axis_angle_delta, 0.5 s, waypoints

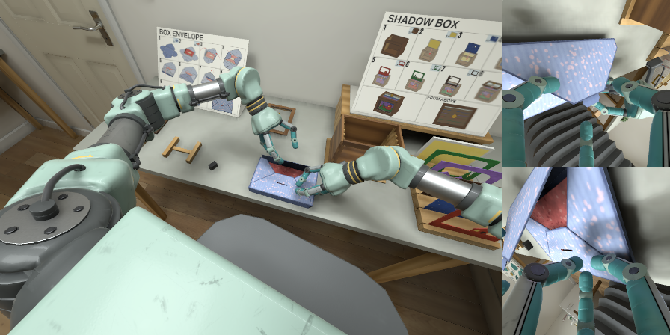R 441 49 45, -19 65 -74, -73 -59 -33, 12, tips 0 -14 146, 14 7 147, -12 6 147. L 497 146 108, -14 -66 -74, 76 -55 34, 74, tips 0 45 147, 39 -22 147, -39 -22 147. Base. Head 29 53. Camera 91 36 582, 52 29 -81, 48 -88 0

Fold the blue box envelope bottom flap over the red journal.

right position: 0.0 0.0 -0.2; rotation: -0.41 -0.86 -0.31 0.1; gripper: 1.6; thumb: 0.0 0.0 0.0; index: 0.6 0.2 0.2; middle: 0.0 0.0 0.0
left position: -2.1 -0.3 -0.7; rotation: 0.10 0.17 -0.98 1.1; gripper: 7.3; thumb: 0.0 0.0 0.0; index: -0.1 -0.2 0.0; middle: 0.0 0.0 0.0
base: 0.0 0.0 0.0
